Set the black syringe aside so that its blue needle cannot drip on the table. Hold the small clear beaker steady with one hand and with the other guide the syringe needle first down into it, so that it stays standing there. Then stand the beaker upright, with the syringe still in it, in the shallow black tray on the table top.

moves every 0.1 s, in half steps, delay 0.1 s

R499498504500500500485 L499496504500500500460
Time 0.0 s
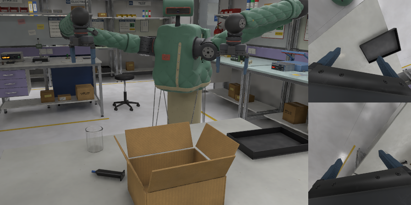C516 R414548580500600500590500457110e367511696 L589556554500600500590500457110e691480627

R500500500502502500500 L505508509500498502460
R499506496504506497500 L514526516499492504460
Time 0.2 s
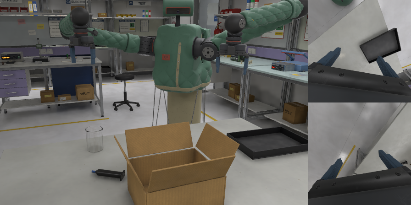C516 R413548580500600500590500457105e367511697 L589556554500600500590500457102e691480627

R501512492506510497500 L529550522497486510460
R501516490507512495500 L542568529498480512466
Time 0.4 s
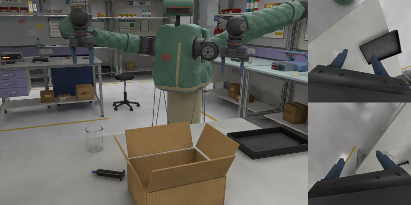C516 R413549579501600502589500454095e367511695 L590560556498600500592502460070e694484628

R500516488507512495500 L540568531498482512500
R499514490508510497500 L530550526497486510500
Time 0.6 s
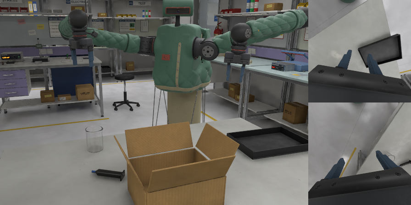C516 R414551577503600505587500450095e368512693 L595568558493600499594506467037e701494631

R497512492506508497500 L519534520497488506500
R495512495503508496500 L517530518499490504500
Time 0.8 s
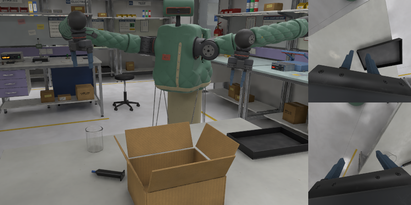C516 R414552576504600508585501447095e369513691 L598573560489599497595510471036e707505634

R495512495503508496500 L519532520499490504500e520546513
R497510494504508497500 L521532519499490506500e517528518
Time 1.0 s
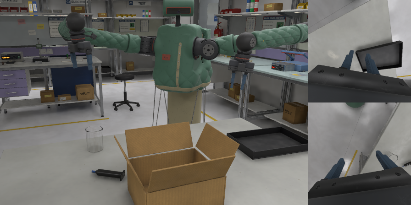C516 R413554575506599509583500445095e369514690 L599577562487599496596511475036e710512635

R501506494504508497500 L520528515499490506500e512516517
R501506494504506497500 L518526514499490504500e508508511
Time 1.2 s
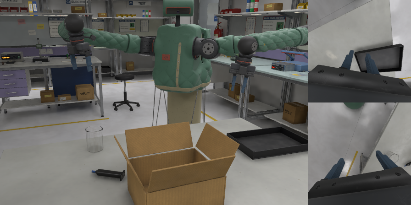C516 R413555574507599510582500442095e370515689 L601581563485599495597514478036e712516638

R499508494504506497500 L516526516499492504500e506500511
R497508494504506497500 L514526514497492504500
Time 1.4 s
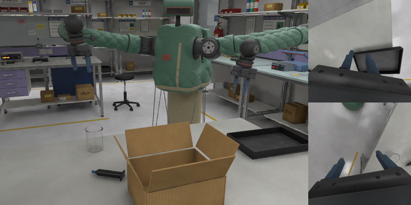C516 R414556573508599512580500440095e370515688 L603584564483598494597515482036e713514641

R497508494504506497500 L514526514497490504500
R499510494503508496500 L514530514499490506500
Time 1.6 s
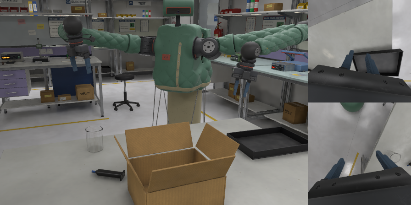C516 R413557572510599513579500439095e371516687 L604587565482598492597517485036e714510644

R498518486507512493500 L516544514497482508500
R497526478511516490500 L516558512494472513500
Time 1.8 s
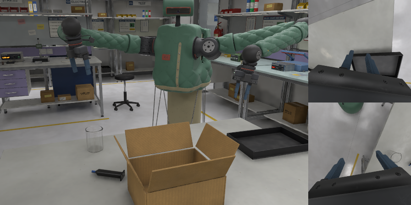C516 R413559571512598514577500436095e371517685 L606591566480598491597519489036e714507647

R498532472511520490500 L495546495494464513500
R498532472511522489500 L468522474495464511500
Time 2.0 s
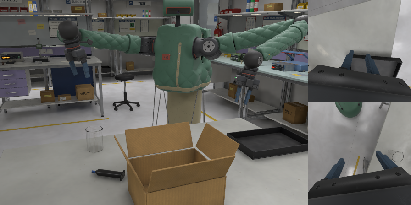C516 R413562568517597518573500431095e373519682 L608597567477596486597524500036e714503649

R497526476509518491500 L453500466497472508500
R498518482505512493500 L454488470499480504500
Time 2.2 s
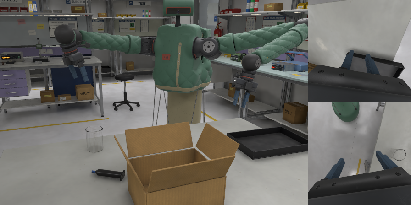C516 R413566565522595520567500426095e375521679 L603599563475595482595527512036e714507646

R498514488503510496500 L458480473498484502500
R499512492503510494500 L460480473498486502500
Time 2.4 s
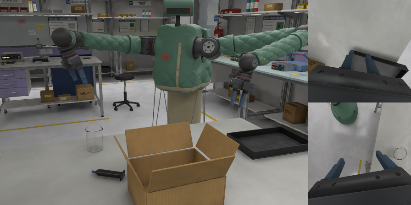C516 R413568562525595521564500423095e376523677 L598598560475595481594528518036e714516642

R499512490503510494500 L462480473500486502500
R498514488503510494500 L462484473500486502500e466706444
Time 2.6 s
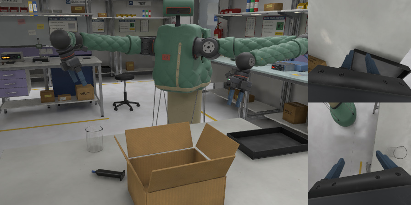C516 R413569561528594521561500421095e376525675 L594596557475595479593529523036e714528638

R498516486505510493500 L460484471500488502500e452684442
R498514486505508493500 L458484471500490500500e442650439
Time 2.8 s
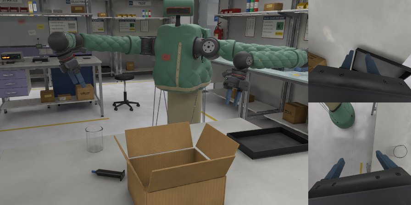C516 R413571559531593522558500419095e377526674 L590595553476595478591530528036e712547633

R496516486503510494500 L451484468500488500500
R498520482505514491500 L438480458500484502500
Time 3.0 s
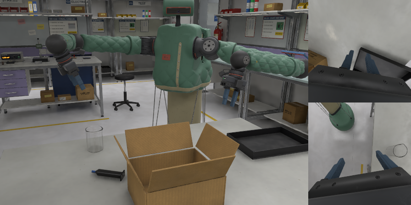C516 R413573557534591523556500417095e378527672 L586593550476595478590530531036e707561628

R497526476507518489500 L425478449500482502500
R498530472506520487500 L415480441500480502500
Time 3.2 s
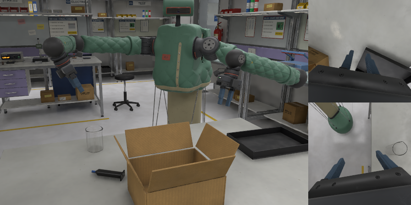C516 R412576555538590522550500414095e379530671 L579591545477594477588531537036e698573620

R498530470506520487500 L411484437500478502500
R500530470506520487500e537532457 L409486437500478502500
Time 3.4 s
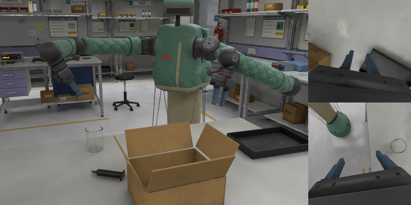C516 R412579551544587522544500410095e381533668 L569590538478595476584531544036e687583611

R500528472504520485500e535532459 L413490439500480502500e391526426
R498528472504522485500 L413494437500480502500e390518430
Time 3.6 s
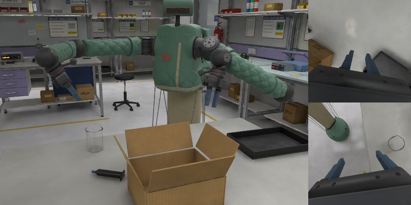C516 R412583548550584521537501407095e383535665 L560589531479595475580531551036e674589603

R498530472504520485500 L413496439500478502500e387520436
R500528470504520485500 L409502435500478502500
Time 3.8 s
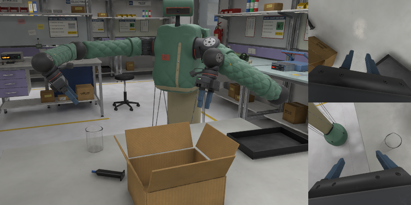C516 R412586544556581518530500405095e385538664 L550589524481595474576531557036e664590596

R500530470504522485500 L408506433501478504500
R502528471502522484500 L408510433501478504500
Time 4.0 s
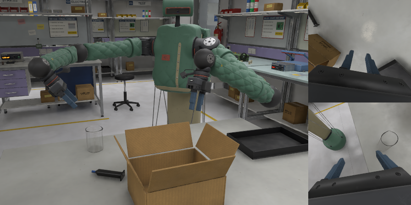C516 R412590541561578515523501403095e387542661 L541589517482595473571531563036e652592590

R502526471500522484500 L411512435501478504500
R501528474500522484500 L411514435498478502500
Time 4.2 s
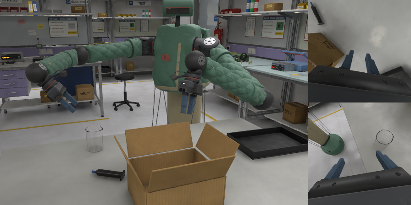C516 R412593537567573510515500401095e389545659 L531591510483595473566531569036e640593585

R505524473502522484500 L410516433498478502500e385498469
R505524475500520484500 L413520435501480504500e387492473
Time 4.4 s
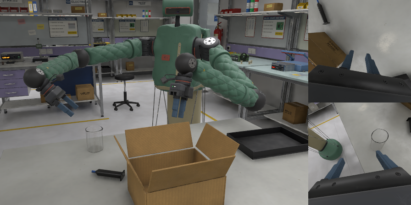C516 R412596534572569505507500400095e390549659 L521592502485595471560532574036e629593581

R505522477500520484500 L417522434501480504500e388490477
R505522477500522484500 L413526435499480504500
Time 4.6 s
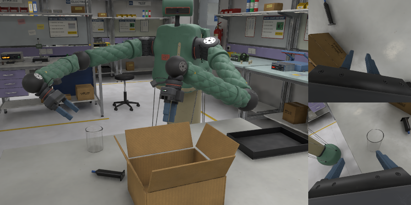C516 R412599531576565500500500400095e391552657 L512595495486595471554532578036e618592579

R507518477498522484500 L415528435498478502500
R508518481496522484500 L417528434498480502500
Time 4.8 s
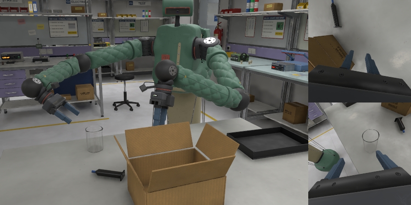C516 R413601528579560494492501400095e392556657 L502598488487595470548532582036e607591576

R508516483496522484500 L417532434499480504500
R510516485498522484500 L419534434497480504500
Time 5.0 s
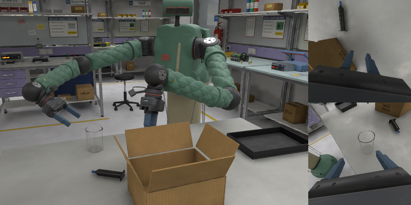C516 R414604525582556487484500401095e392559658 L493601481489595470541532585036e595589575

R514512484496520484500 L421538434499480504500
R513510488496518486500 L425544435498480502500
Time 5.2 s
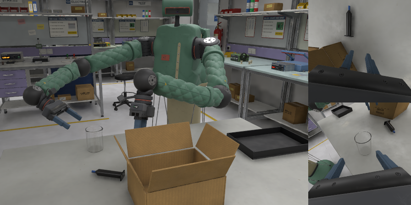C516 R415606523584551480476500403095e391563660 L484604474490594469534533588036e583587575

R511506490496516488500 L434548440498482502500
R511502494497514490500 L452546454496488503500
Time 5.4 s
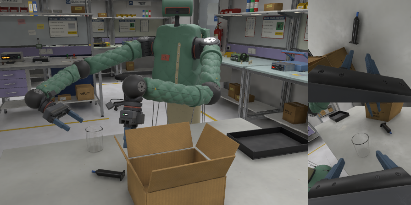C516 R416607522585546474471500404095e390566662 L475609467492595468528533590036e570582575

R510500497497510492500 L473540467496494503500
L496528482498496502500
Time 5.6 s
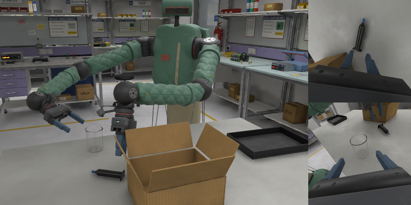C516 R417608521585543470466500406095e389569664 L470614463492594468524533591036e559578576

hold
hold
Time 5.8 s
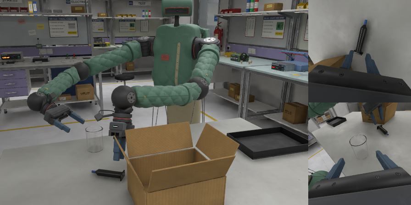C516 R417608521585542468465500406095e388570665 L469616461492594467523533591036e556576577

hold
R518504496 L502510498500500500490
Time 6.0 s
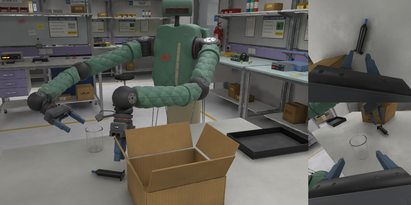C516 R417608521585542468465500406095e388570665 L469616461492594467523534591036e556577577

R535512489 L501524494
R554522483498502500500 L503534492500500502500
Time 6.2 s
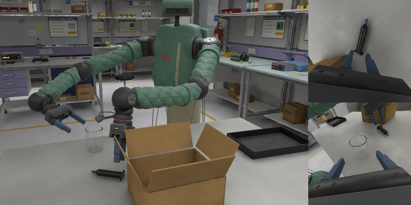C516 R419609520585542469465500406095e388570664 L469618461492594467523534591036e555577577

R564526477 L505536489
R570526477 L503530492
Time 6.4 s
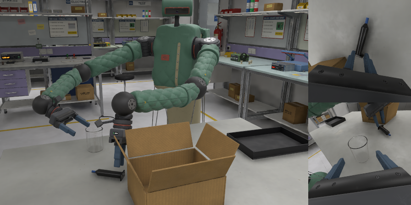C516 R424612518585542467464500407095e390572663 L469622459492594467523534591026e553576578

R568524479500500502500e559516446 L503522496
R550520485e553510455 L506514499
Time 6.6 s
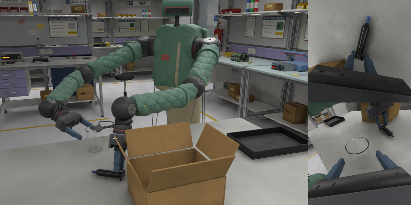C516 R432615515585542468464500407095e393574661 L469626457492594467523534591026e550576579

R541512489 L506512503
R527508492 L505506505
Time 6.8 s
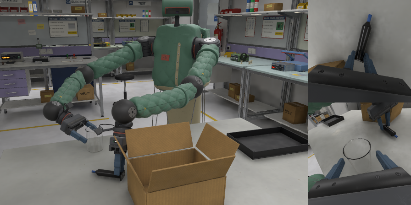C516 R437617513585542468464500407095e396574658 L469628457492594467523534591026e549575579

R520506495 L505504507
R516504496 L503498508
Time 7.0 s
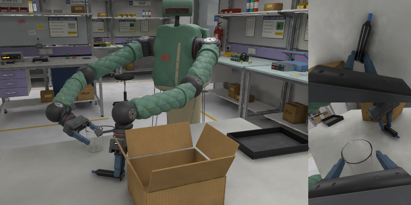C516 R439618512584543468464500407095e397575657 L469629456492594467523534591026e548575579

R512502498
hold
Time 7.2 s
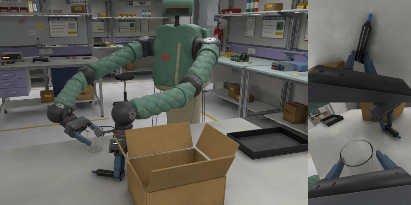C516 R441619512585543468464500407095e398575656 L469629456492594467523534591026e548574579

R502496502
R502496502500500500470 L507496509498500502474
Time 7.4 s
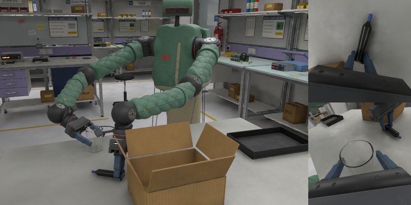C516 R441619511584543468464500407095e399576656 L469629456492594467523534591026e547574579

hold
hold
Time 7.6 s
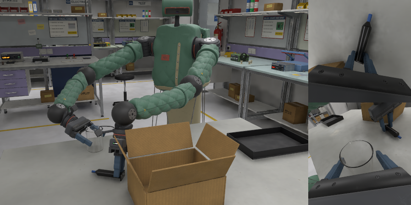C516 R441619511585542468464500407095e399576656 L469629456491594467523534591026e548575579

hold
L505496507500500500500
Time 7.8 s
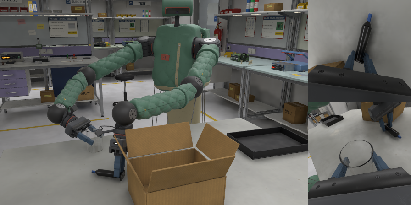C516 R441619511585542468464500407069e399576656 L469629456491594467523534591026e549575579

hold
hold
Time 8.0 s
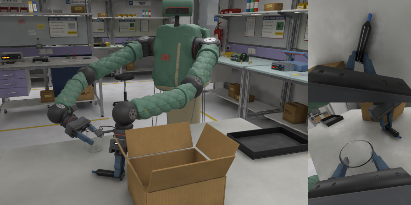C516 R441619511585542468464500407069e399576656 L469629456491594467523534591022e549575579

hold
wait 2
L498480514
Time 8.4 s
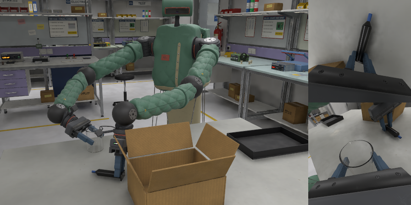C516 R441619511585542468464500407069e399576656 L469629456491594467523534591022e549575579

L487462524500502498500
L472440536499508494500
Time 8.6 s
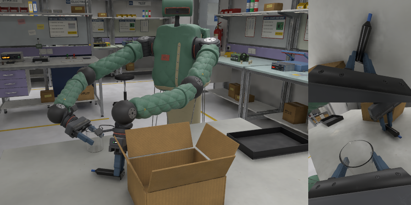C516 R441619511585542468464500407069e399576656 L468627457491594467523534591022e549576579

L461428543501514490500
L458428546500522484500
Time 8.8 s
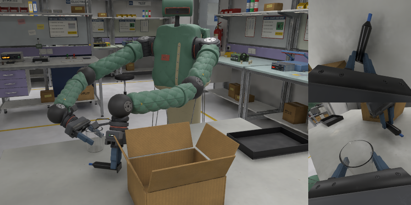C516 R441619511585542468464500407069e399576656 L465621461493594467527534590022e549576579

L461438543499528478500
L465446541497530476500
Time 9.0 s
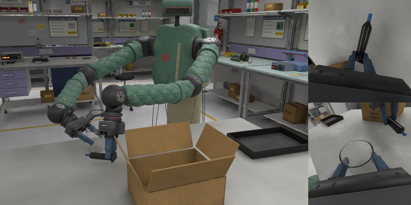C516 R441619511585542468464500407069e399576656 L460615465496594467537532587022e547573579

L469448536495530476500
L471452538493530479500e455462510
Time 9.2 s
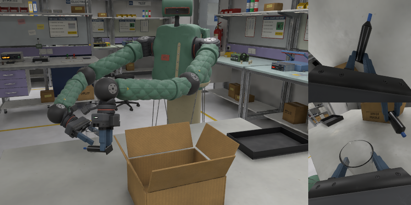C516 R441619511585542468464500407069e399576656 L456609469501594466550529582022e545571580

L469452538491530479500
L471452538489530479500
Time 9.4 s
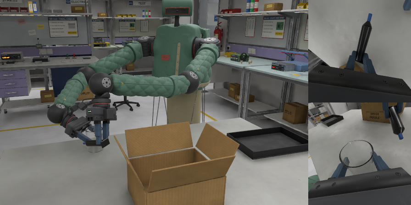C516 R441619511585542468464500407069e399576656 L453605473505593463561527575022e544569580

L469454540489532479500
L473458540487530481500
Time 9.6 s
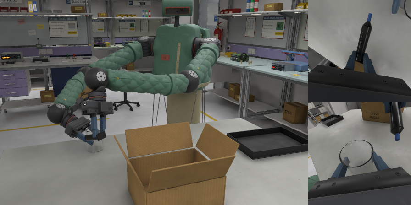C516 R441619511585542468464500407069e399576656 L449600477508590458571525566022e544568579

L475458542487530481500
L479462539485530482500
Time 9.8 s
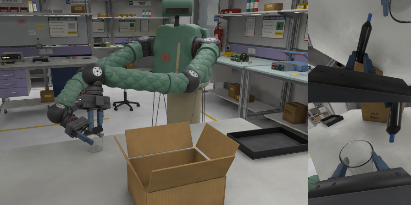C516 R441619511585542468464500407069e399576656 L446596481509588453579522557022e544568579

L481462539484532484500
L481464539484532486500
